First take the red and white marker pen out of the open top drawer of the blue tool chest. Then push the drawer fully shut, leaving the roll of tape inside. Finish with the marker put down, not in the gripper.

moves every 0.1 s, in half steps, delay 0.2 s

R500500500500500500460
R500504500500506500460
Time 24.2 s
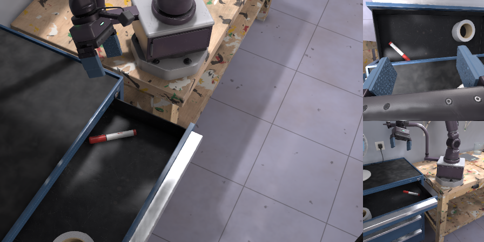C554 R478732452536584458470468410094e507665525

R502512501499514498460
R504522501497522495500
R504528501495530495500
R504532501495534495500
R506534502495536495477
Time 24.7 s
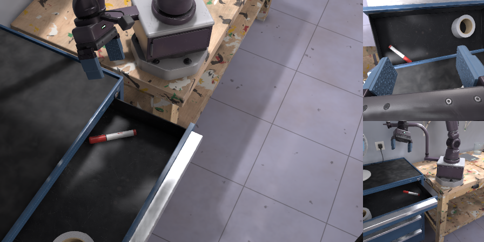C554 R478736452531582451455467417071e508664527

R506534502495536495500
R503532503495536495500
R503534503496538493500
R503534503496538493500
R504534501495536495500
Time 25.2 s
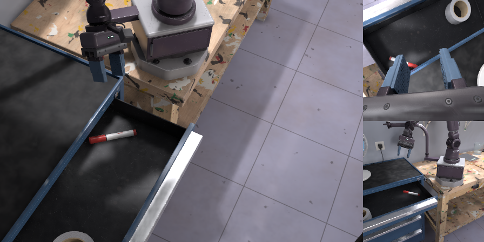C554 R479745452516578439428467439048e510663529

R504534501495536495500
R505534503495536495500
R505534503495536495500
R503534505496536493500
R503532505498536493500
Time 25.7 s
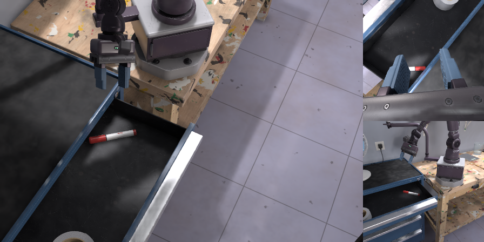C554 R481755453498574433410470468048e510664528

R503532503498536493500e511504474
R503532503496536493500e522508464
R503534505493536494500
R503534505495538495500
R501534504497536495500e549518449
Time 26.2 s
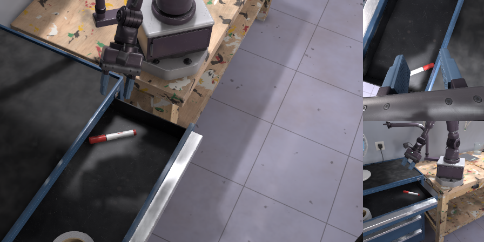C554 R482764454481573434403475501048e513665520

R501530504497532495500e572524445
R503524505495528497500e586530448
R503524505495530495500e594542450
R505530505495534495500e604556449
R505532503495536495500e607568454
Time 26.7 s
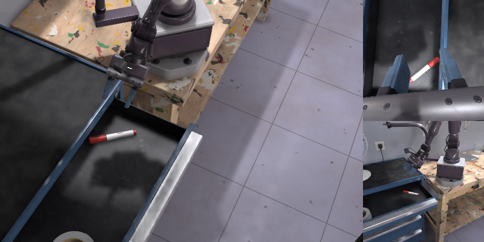C554 R482772456465572440407480530048e532673506

R505534505495538495500e598572464
R505534505495538495500e583570474
R504534507495538495500e569566481
R504536507496538493500e555560488
R506536508494536492500e542552490
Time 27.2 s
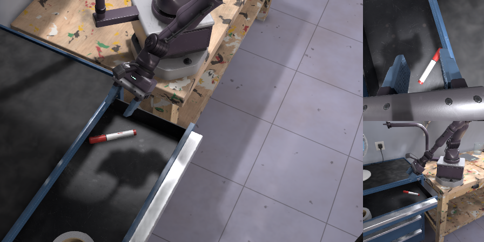C554 R483781457450571452422487561048e556691497

R506536508496536493500e529542491
R506536508496538493500e519534491
R504538507495538495500e511530488
R504538507495538495500e504526486
R504538507496536493500e496520482
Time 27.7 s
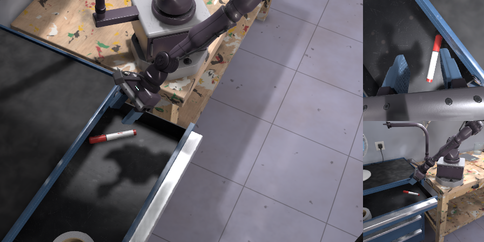C554 R485791459440573467447494585048e564703494

R504538507496536493500
R503534505495530495500
R501526504497524495500
R501516502499514498500
hold
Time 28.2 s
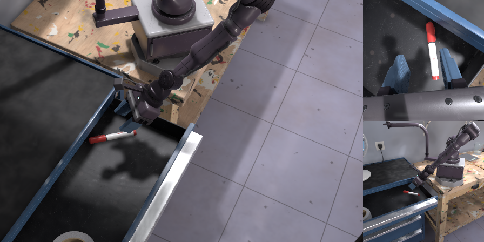C554 R486800461436575483474500597048e561707489

R500502500
hold
hold
R494510500
R483526502500498500500
R474542504500496500500
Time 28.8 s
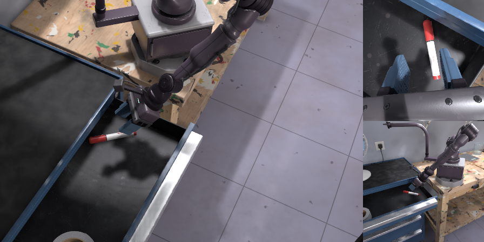C554 R485802461436575484476500597048e561708488

R468554504500494500500e501572473
R468556504e504580478
R476550504500498500500e502572484
R485538502e502554492
R491526502e501536496
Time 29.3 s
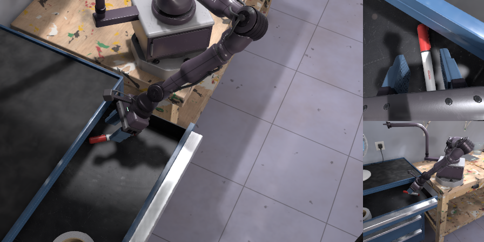C554 R478815462437575482473500596048e561726482

R494514500e501520498
Re500508500
hold
hold
R502500501500500500460
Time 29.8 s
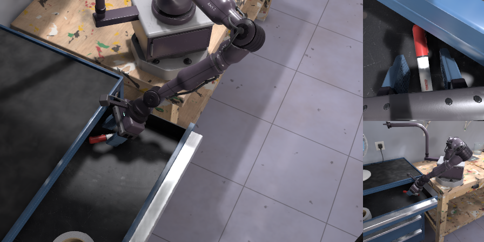C554 R476819462437575482473500596048e561731482

hold
R500500500
hold
hold
hold
hold
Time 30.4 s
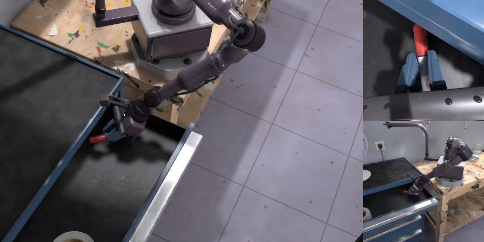C554 R476819462437575482473500596016e561731482

hold
R513480497
R528458497
R536434497
R534416497
R521404497
R504398499
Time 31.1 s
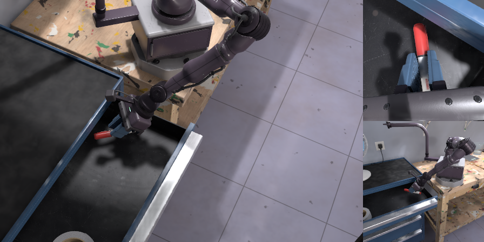C554 R482808461437575482473500596016e563714487

R486398505
R466404510500500500500
R439432519
R414460527500500500500
R401482530500498500500
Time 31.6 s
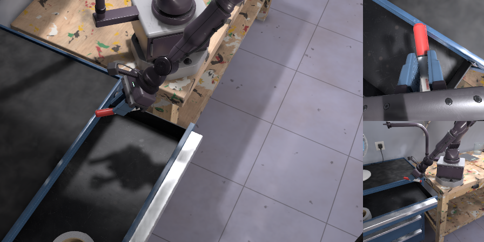C554 R479782462437576482472500596016e551688496

R399494531e468532450
R406502529e469546446
R417508526e464546447
R437520521
R457534514
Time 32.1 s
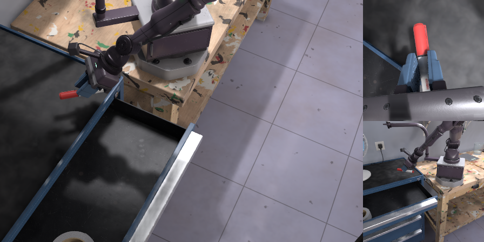C554 R454779471438576482472500596016e540695485

R478546507
R493550502
R500538500
R502524499
R502512499
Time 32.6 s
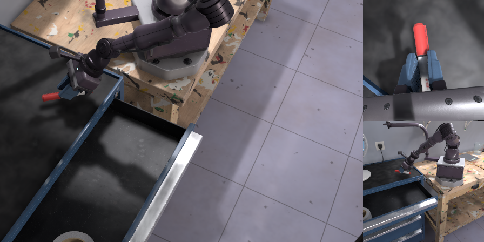C554 R446790473437576482472500596016e538711475

hold
hold
R500500500500500500522
hold
hold
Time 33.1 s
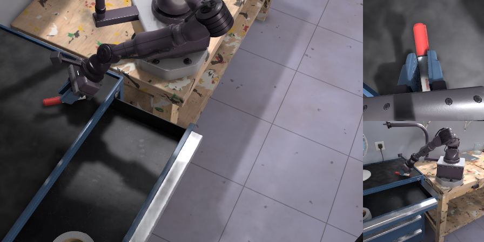C554 R446792473437576481472500596016e538712475

hold
hold
hold
R500476500
R504452499
R523440490
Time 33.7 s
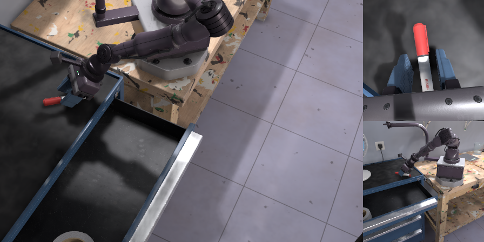C554 R446790473437576481472500596038e538710476

R547442479
R572462469
R589488461
R596502457
R596506457499498502462
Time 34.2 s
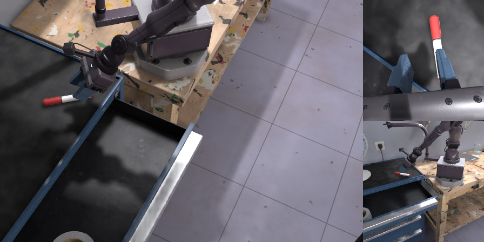C554 R461779467437576481472500596038e543690490

R596508457
R596510459
R596514457
R596518459
R596518459
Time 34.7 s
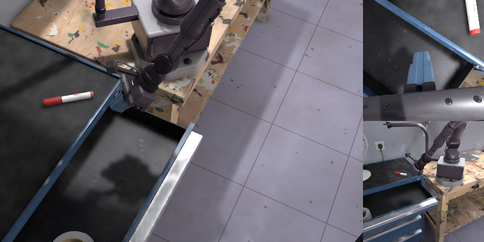C554 R487781455437575481471500596000e550685498

R596518459
R596518459500500500500
R596518459
R594518458e514524485
R594518458e509528482
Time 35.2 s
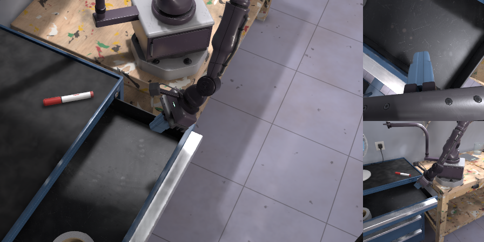C554 R513786444436575481471500596000e555690497

R589520461e506530477
R582524464e510538476
R564536469e516546477
R547550479e513550474
R528562489498498501500e506550470
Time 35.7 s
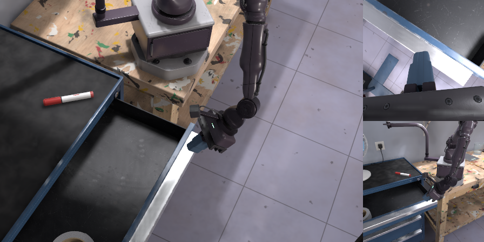C554 R535792434436575481471500596000e558699492

R514566493e507552475
R502562499500500500500e509548482
R498550501
R496528501
hold
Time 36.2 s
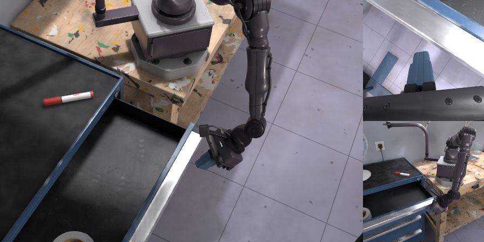C554 R539808432436574481471500596000e560712486

R500500500
hold
R498500499
R489500503
R479500511
R469500515
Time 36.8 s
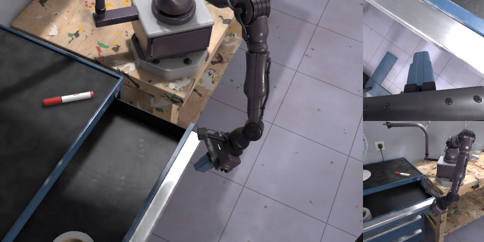C554 R538810432436574481471500596000e560713485

R462500517
R439502527
R423502534
R411502539
R409500540
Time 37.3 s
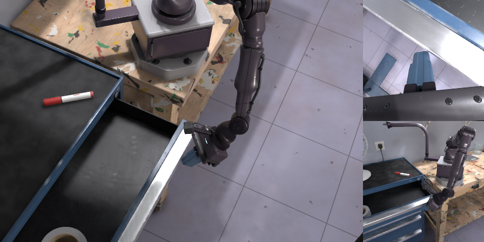C554 R526810438436575480470500595000e559709486

R406500542
R406500542
R406500542
R409500540
R416498538
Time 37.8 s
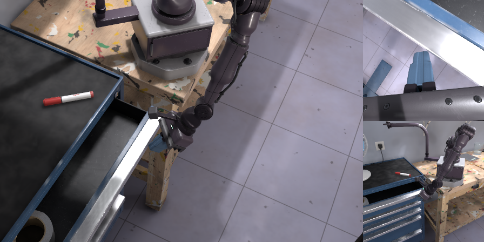C554 R504810449437575480470500595000e559708487

R425498534
R443498526
R458498520
R469500515
R474500514
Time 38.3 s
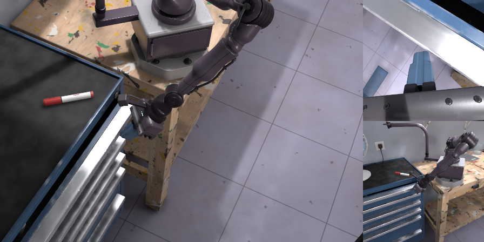C554 R487810456437575480470500596000e564718487

R477500510
R481500508
R488500505
hold
hold
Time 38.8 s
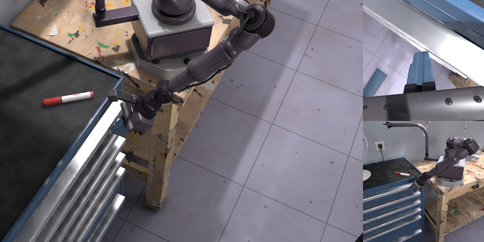C554 R482810459436574480471500596000e566724487

R516498494
R535492484500500500540
R557478474498500499540
R563462471500500500540e462404511
R559444472500500500540
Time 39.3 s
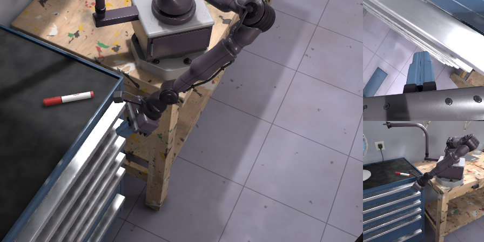C554 R488807456436574480471500596021e563714487

R547436477500500500540
R536444482500500500534
R523458490
R512478495
hold
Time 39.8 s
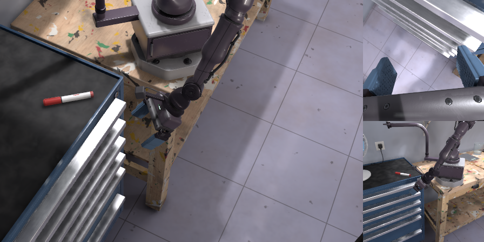C554 R500793450436574480471500596094e554693493

hold
hold
R500500500
hold
hold
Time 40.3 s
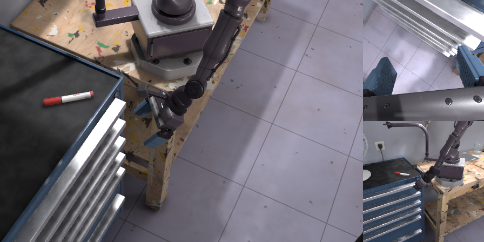C554 R500792450436574480471500596094e553693493

hold
hold
hold
hold
hold
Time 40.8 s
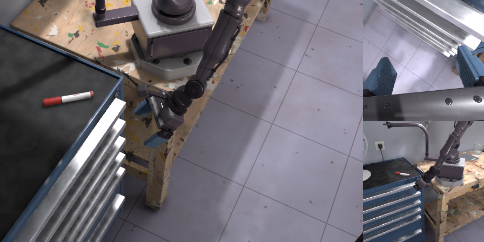C554 R500792450436574480471500596094e553693493

done
